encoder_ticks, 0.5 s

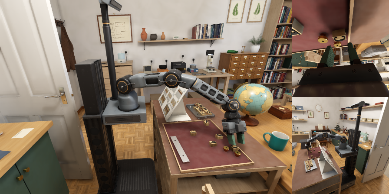R joints 24 72 47 -32 51 -101, 635 -343 68, 5 -47 -88, 100 9 0, 40. Torso joints 578. Base. Camera 153 -907 574, 3 93 -38, 100 -5 -3
2324,2869,2578,1686,2627,894,40,578,0,0,2048

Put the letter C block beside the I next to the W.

2323,2887,2567,1683,2615,889,40,578,0,0,2048
